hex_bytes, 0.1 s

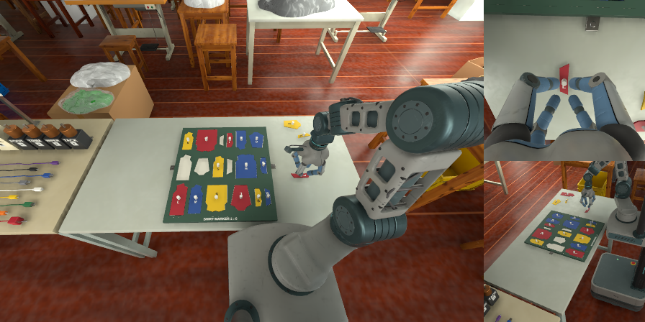R 258 659 408, 0 100 1, 68 0 73, 31, tips 0 -25 157, 25 0 157, 0 25 157, -25 0 157. Base. Head -4 56. Camera 719, 0 83 56, 100 0 0

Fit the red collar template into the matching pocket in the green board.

800802868800800800CF1800800800800800800800800800800800800800800800800800
